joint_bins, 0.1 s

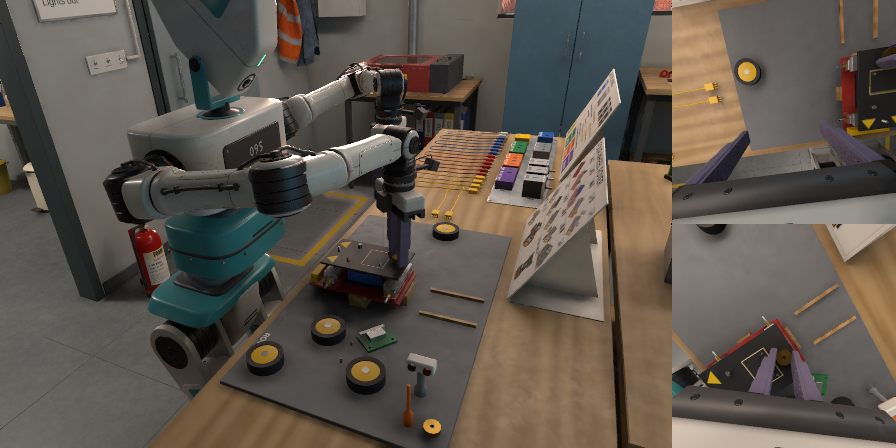R joints 100 2 -96 79 -79 87 -151, 447 57 114, 0 0 -100, 74 -68 0, 27. L joints 118 71 -100 126 107 -98 -125, 339 294 176, 0 0 -100, -1 -100 0, 128. Torso joints 370. Base. Camera 732 -789 658, -41 79 -46, 90 43 -5

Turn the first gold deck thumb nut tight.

130 128 125 128 131 126 148 32 128 128 128 128 128 128 128 255 128 128 128 128
